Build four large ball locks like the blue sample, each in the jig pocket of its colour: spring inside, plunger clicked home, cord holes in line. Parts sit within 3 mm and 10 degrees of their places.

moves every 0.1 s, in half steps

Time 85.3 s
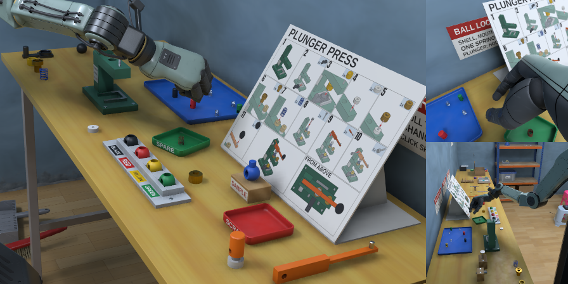C523 R496625613521574564595500468009t519537649i521576651m508553589r487548580e383576630

R533526534480470505500
R534524538480470505500
R534522538478472503500
R532522540476474501500
R532522542474474500500
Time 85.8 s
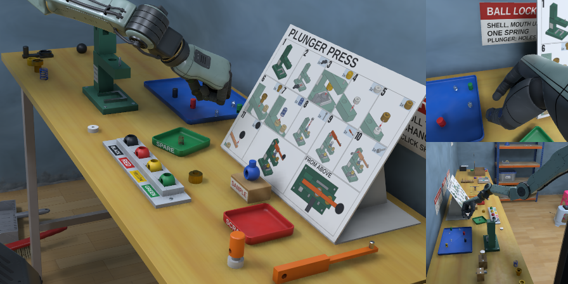C523 R504632622503585553600500494009t519537649i521576651m508553589r487548580e399565629

R530518540474476500500
R526514539478480499500
R518510530484486498500
R510506517490492497500
R505502507494496499500
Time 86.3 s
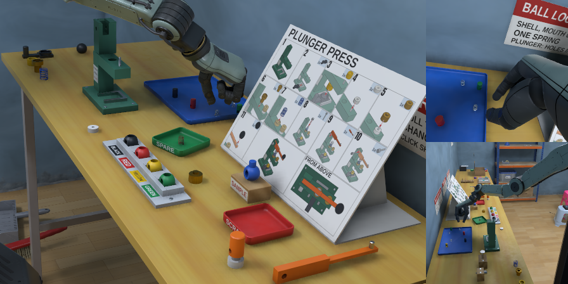C523 R511637631496594535599500513009t519537649i521576651m508553589r487548580e407559633

hold
hold
hold
R499506504500502500500
R498510512
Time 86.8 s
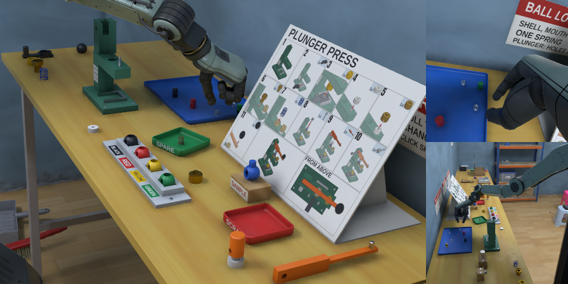C523 R511638632495594534599500513009t519537649i521576651m508553589r487548580e408559634

R496518525500504500500
R494526531500506500500
R495532533500506500500
R496532529500506500500
R498526516
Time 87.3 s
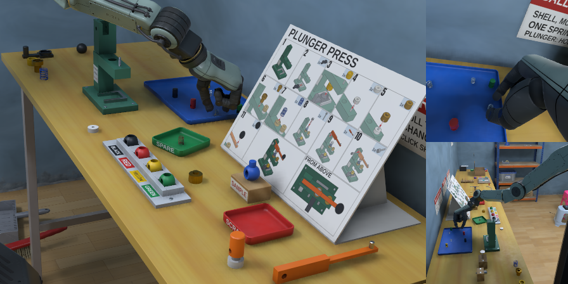C523 R509645640497594534600501508009t519537649i521576651m508553589r487548580e405563639

R499520506
R500508500
hold
hold
hold
Rt500504500i501494500
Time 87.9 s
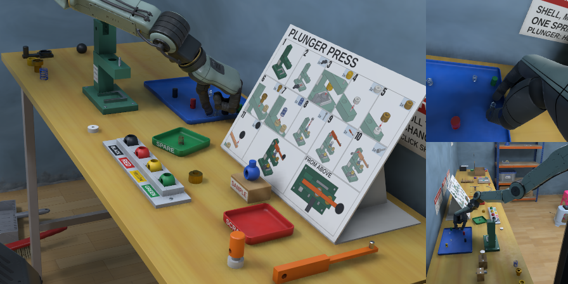C523 R509647640497594534600500508008t520537649i521576651m508553589r487548580e406563639

Rt500506500i501493500
Ri501493500
Rt499505500
Rt500504499i501494498r500500499
Rt500505498i501492497m500500496r500500497
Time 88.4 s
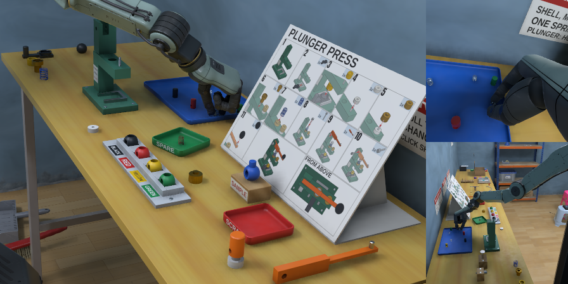C523 R509647640497594534600500508000t519543649i522568651m508553589r487548579e406563639

Ri501493498r500500496
Rt501505499i501495499m500500496r500500496
R500494500m500500497r500501497
R500484500r500501498
R500480500506502499500
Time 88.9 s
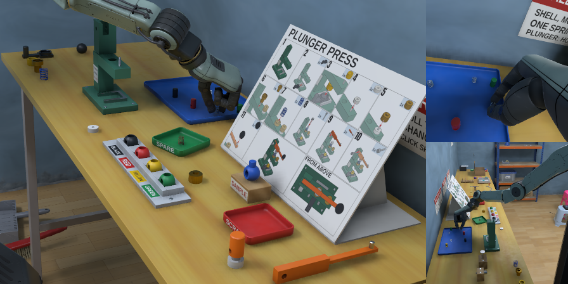C523 R510645640497594534600500508000t520543649i522567651m508553583r487549574e405564639

R500482498516506500500
R499486494524510501500
R499488492531514502500t501504499i500495499m500500499
R497490490533516501500i500496499m500499500
R495488491530518498500t501503499m500500501r500500501
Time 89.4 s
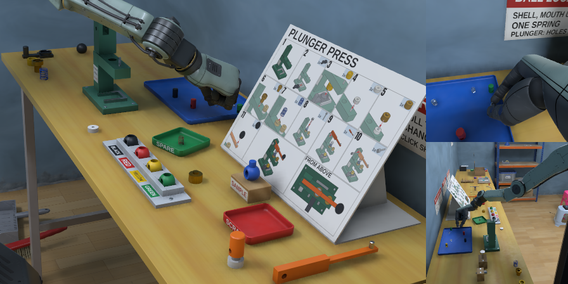C523 R509641639502582557600500496000t520543649i522567651m508552583r487549574e405561634

R492486489528520498500m500500502
R491484491528522496500i500497499r500500502
R492480489524526497500t500503499m500500502
R488478488518530497500r500499502
R486474486514532496500
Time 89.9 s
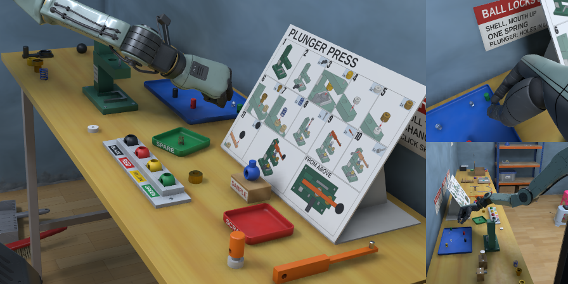C523 R508635636520568570596500472000t520542649i522567651m508553586r487549576e394571635

R482474484508534497500m500500501
R481472481504534497500
R478472477500534500500t501504499
R476472471498534500500i501496499m500500499
R475472465500536500500r500501499
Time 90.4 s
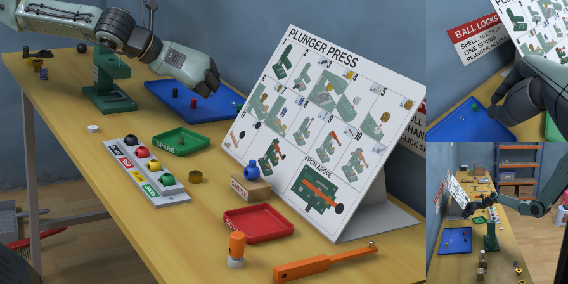C523 R503627629543567561582500442000t520542649i522567651m508553586r487548577e375584644

R472474462500536500500
R469476456500536500500
R466480448500536500500
R465484442500534498500i500497499
R465488438500534498500t501503499
